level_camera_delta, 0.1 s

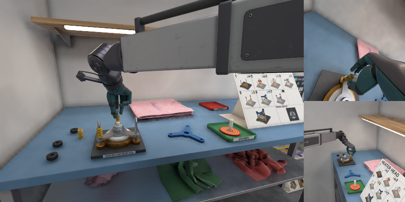R -133 196 526, 0 100 0, 13 0 99, 25, tips 15 28 122, 24 67 123, 6 68 123, -9 31 78, -18 32 70. Base. Camera 291, 1 26 96, 100 -2 0

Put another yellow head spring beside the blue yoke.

R500508500500500500492t500504500i500495500m500496500r500500499l501500500 B500500500
